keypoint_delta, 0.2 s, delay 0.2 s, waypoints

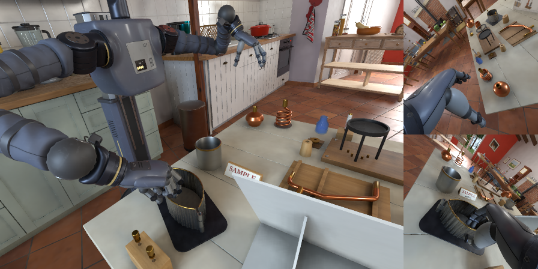R -120 352 353, 17 98 9, 91 -19 37, 21, tips 15 29 124, 23 65 126, 6 65 125, -10 40 66, -21 40 59. L 190 163 906, 0 100 0, -87 0 49, 96, tips 15 12 123, 21 -106 124, 4 -106 125, -12 -107 122, -28 -104 102. Camera 1181, -4 48 88, 100 9 0

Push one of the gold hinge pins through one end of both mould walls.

R490430450496501498504499502t500499500i500501500m500502500r500500500l500499501 L500500500
